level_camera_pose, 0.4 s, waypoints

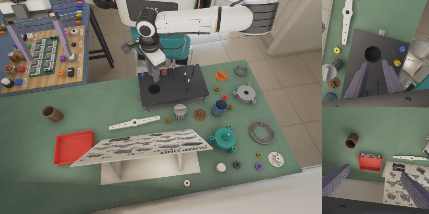R -414 448 435, 6 88 -48, 99 0 12, 128. L -52 603 454, 0 100 0, -54 0 84, 35. Base. Camera 1572, -3 90 44, 100 3 0
R396612359506588452599500512128 L487651363500600500446500584035 B500500500

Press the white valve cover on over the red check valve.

R397612359505588452599500512128 L504652346502600500475500597035
